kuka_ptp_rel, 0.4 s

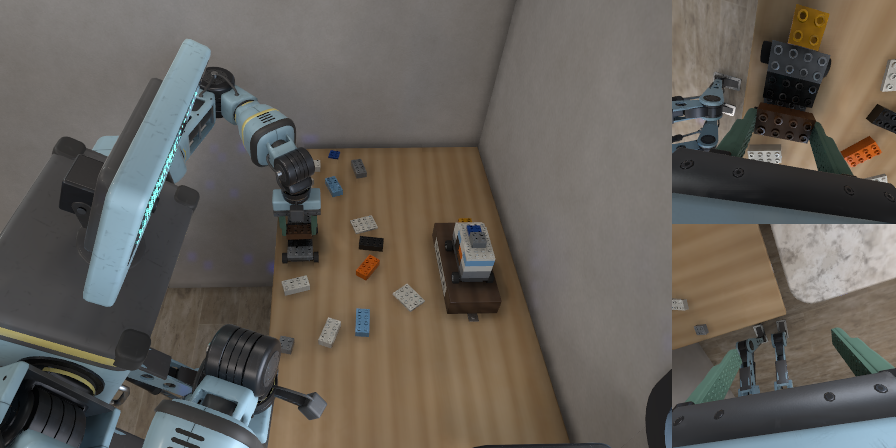R joints 150 52 -91 125 -62 98 -106, 377 -211 295, 0 0 -100, 0 -100 0, 110. L joints 125 83 -103 133 -95 83 -33, 358 361 87, 0 -1 -100, 99 11 0, 62. Torso joints 363. Base. Camera 502 -498 1066, -4 67 -74, 100 6 0

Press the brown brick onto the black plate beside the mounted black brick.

L: PTP_REL {A1 -1.98, A2 -0.55, A3 -0.93, A4 -0.60, A5 -2.08, A6 -2.02, A7 0.21}
L: GRIP(52.5)
